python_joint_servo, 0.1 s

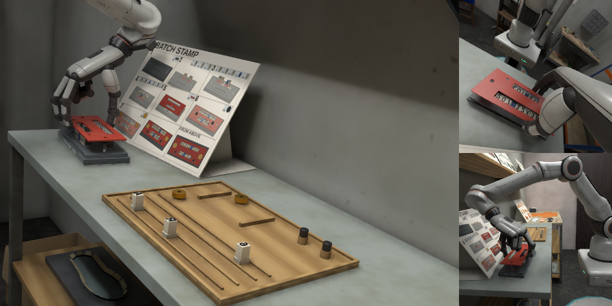R joints -21 33 78 -35 132 158, 505 199 65, -1 -6 -100, -100 9 0, 86, tips 20 12 177, 33 119 178, 9 119 178, -14 61 79, -31 59 72. Torso joints 365. Base. Camera 15 -1037 388, 58 76 -27, 81 -58 12
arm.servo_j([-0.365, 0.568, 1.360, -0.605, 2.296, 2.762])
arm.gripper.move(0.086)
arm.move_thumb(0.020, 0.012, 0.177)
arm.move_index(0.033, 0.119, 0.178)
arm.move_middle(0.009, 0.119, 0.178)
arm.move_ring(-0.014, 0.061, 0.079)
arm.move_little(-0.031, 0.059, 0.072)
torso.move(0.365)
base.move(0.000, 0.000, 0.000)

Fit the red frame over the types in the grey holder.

arm.servo_j([-0.365, 0.568, 1.365, -0.598, 2.284, 2.768])
arm.gripper.move(0.071)
arm.move_thumb(0.022, 0.041, 0.174)
arm.move_index(0.032, 0.106, 0.177)
arm.move_middle(0.008, 0.103, 0.175)
arm.move_ring(-0.015, 0.061, 0.079)
